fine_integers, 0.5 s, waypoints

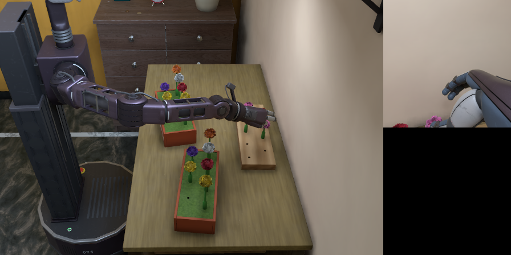R 734 -275 153, 49 58 -65, 83 -54 15, 44, tips 13 11 105, 20 68 105, 6 68 105, -8 34 55, -18 33 50. Base. Camera 402 -1257 965, 6 76 -65, 100 -8 0
73408,-27469,15282,-22724,-13249,-11398,4431,1278,1073,10477,2023,6762,10540,576,6767,10541,-838,3389,5526,-1811,3254,4980,0,0,0

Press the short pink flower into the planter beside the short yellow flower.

75157,-25296,13755,-22585,-13353,-11518,4457,1264,1084,10477,2021,6829,10540,579,6749,10537,-841,3388,5502,-1751,3285,4968,-12,-15,-1
